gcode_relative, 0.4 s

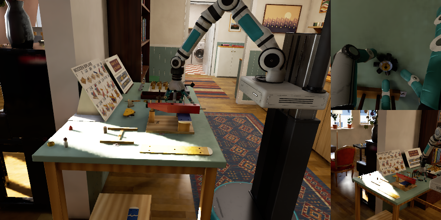R 507 -193 26, 0 0 -100, 73 68 0, 66, tips 0 -41 147, 113 -37 129, 24 33 147, -24 33 146, -113 -36 129. Base. Camera 591 1127 455, -2 -94 -34, -100 0 4

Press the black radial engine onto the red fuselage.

G91 G1 X-0.1 Y-0.1 Z-10.5 A0.0 B0.0 C0.0 S63.4
M100 (thumb) 0.0 2.2 0.3
M100 (middle) -0.8 -1.1 -0.1
M100 (ring) 1.0 -1.5 0.0
